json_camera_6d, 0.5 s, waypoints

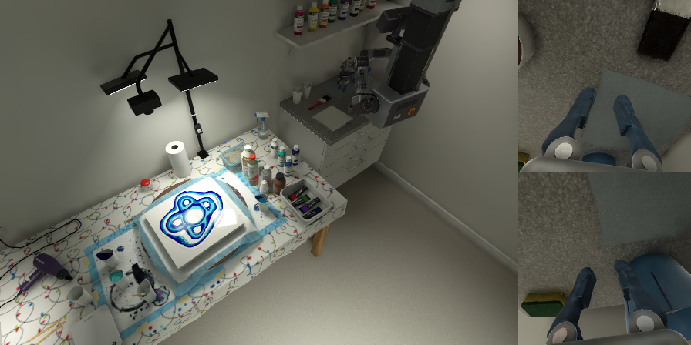R 767 -703 2209, 15 57 81, -62 -58 53, 22. L 608 -616 2141, 3 65 76, -62 -58 52, 22. Base. Camera 1452, -3 -65 -76
{"right": {"position": [0.767, -0.703, 2.209], "rotation": [-0.769, 0.581, -0.266, -0.621, -0.579, 0.529], "gripper": 0.022}, "left": {"position": [0.608, -0.616, 2.141], "rotation": [-0.784, 0.486, -0.387, -0.620, -0.585, 0.523], "gripper": 0.022}, "base": [0.000, 0.000, 0.000]}

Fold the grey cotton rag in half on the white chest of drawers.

{"right": {"position": [0.761, -0.702, 2.215], "rotation": [-0.799, 0.553, -0.235, -0.581, -0.611, 0.537], "gripper": 0.022}, "left": {"position": [0.609, -0.614, 2.148], "rotation": [-0.813, 0.459, -0.357, -0.581, -0.613, 0.535], "gripper": 0.022}, "base": [0.000, 0.000, 0.000]}
